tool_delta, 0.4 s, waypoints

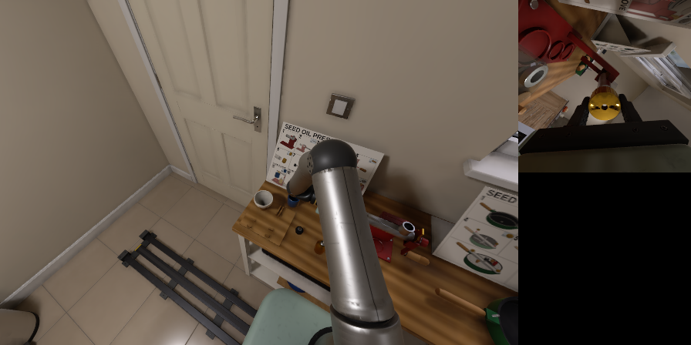R 340 618 347, 87 0 -50, 35 -71 61, 52. Base. Head 29 49. Camera 1588, 0 75 66, 100 0 0

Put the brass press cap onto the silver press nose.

R500500506500500500490 B500500500
